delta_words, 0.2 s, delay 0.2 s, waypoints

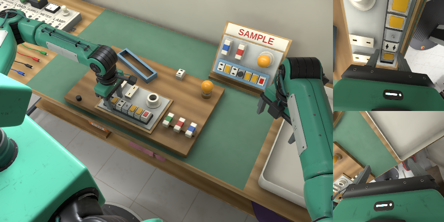R 276 723 467, 0 100 0, 56 1 -83, 110. L -227 875 684, -1 100 0, -49 0 -87, 54. Camera 942, -3 81 58, 100 4 0

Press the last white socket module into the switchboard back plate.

R right 0 tipaway 0 L right 10 up 30 away 10 tipright 1
